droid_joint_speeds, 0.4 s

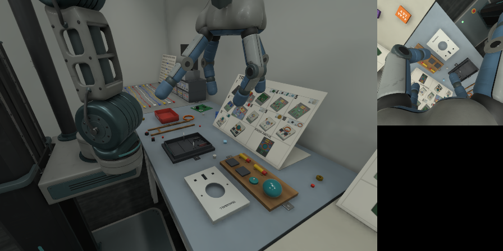R joints 73 -36 -12 95 0 97 -127, 316 -314 1138, 0 0 -100, 0 100 0, 64, tips 0 -39 158, 124 0 138, 0 44 160, -88 0 158. Torso joints 551. Base. Camera 119 -572 1224, 37 81 -45, 90 -43 -2

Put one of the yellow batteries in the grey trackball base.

[-0.19, -0.06, 0.17, 0.37, 0.01, -0.54, 0.24, 0.63, 0.000, 0.000, 0.000, 0.000, 0.000, 0.000, 0.000, -0.007, -0.001, 0.023, 0.000, 0.000, 0.000, 0.000, 0.000, 0.000]
